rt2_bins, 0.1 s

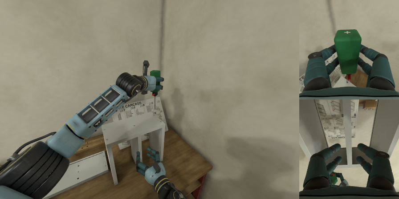R 530 -54 184, 94 35 2, -35 94 4, 38, tips 18 -27 131, 19 27 131, -19 27 131, -19 -27 131. L 700 -141 491, 78 -60 -18, -61 -79 -2, 34, tips 20 22 129, 19 -28 131, -19 -27 130, -19 24 130. Base. Head -10 24. Camera 146 -17 644, 90 -15 -41, -17 -99 0

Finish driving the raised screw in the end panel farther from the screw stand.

0 128 128 128 128 128 128 168 128 128 128 128 128 128 128 128 128 128 128 128 131 128 128 128 129 127 211 128 128 128 128 128 128 128 128 128 128 128 128 128 128 128 128 128
